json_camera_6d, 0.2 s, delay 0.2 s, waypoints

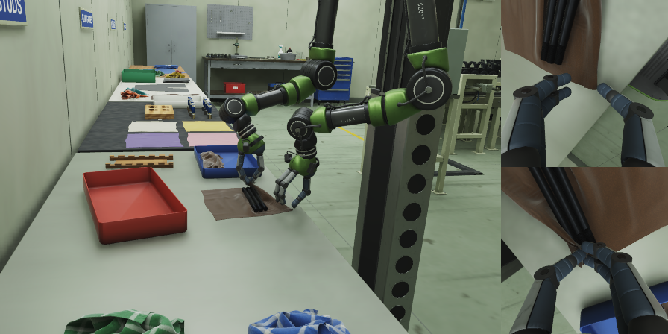R -5 41 1455, -6 99 14, -99 -8 12, 0, tips 0 -6 146, 12 4 147, -12 4 147. L 113 100 1307, -39 91 10, 77 26 58, 38, tips 0 28 146, 12 -28 147, -12 -27 146. Base. Camera 1316, 4 -96 -29
{"right": {"position": [-0.005, 0.041, 1.455], "rotation": [-0.128, 0.129, -0.983, -0.990, -0.077, 0.119], "gripper": 0.000, "thumb": [0.000, -0.006, 0.146], "index": [0.012, 0.004, 0.147], "middle": [-0.012, 0.004, 0.147]}, "left": {"position": [0.113, 0.100, 1.307], "rotation": [-0.507, -0.307, 0.805, 0.768, 0.264, 0.584], "gripper": 0.038, "thumb": [0.000, 0.028, 0.146], "index": [0.012, -0.028, 0.147], "middle": [-0.012, -0.027, 0.146]}, "base": [0.000, 0.000, 0.000]}

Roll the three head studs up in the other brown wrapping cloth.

{"right": {"position": [-0.005, 0.041, 1.455], "rotation": [-0.128, 0.129, -0.983, -0.990, -0.077, 0.119], "gripper": 0.001, "thumb": [0.000, 0.018, 0.132], "index": [0.012, -0.016, 0.137], "middle": [-0.012, -0.014, 0.137]}, "left": {"position": [0.112, 0.100, 1.311], "rotation": [-0.489, -0.289, 0.823, 0.837, 0.110, 0.536], "gripper": 0.020, "thumb": [0.000, 0.015, 0.142], "index": [0.012, -0.017, 0.144], "middle": [-0.012, -0.018, 0.144]}, "base": [0.000, -0.001, 0.000]}
